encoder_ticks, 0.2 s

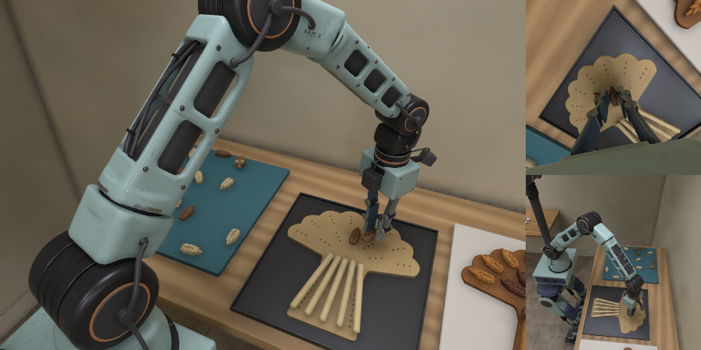R joints 16 40 -16 93 14 48 -4, 510 -246 66, 1 0 -100, -56 -83 -1, 21. Torso joints 384. Base. Camera -148 -301 674, 72 35 -60, 43 -90 -1
2228,2507,1866,3106,2213,2595,2006,21,384,0,0,2048

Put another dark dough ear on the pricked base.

2229,2509,1866,3108,2214,2591,2005,21,384,0,0,2048
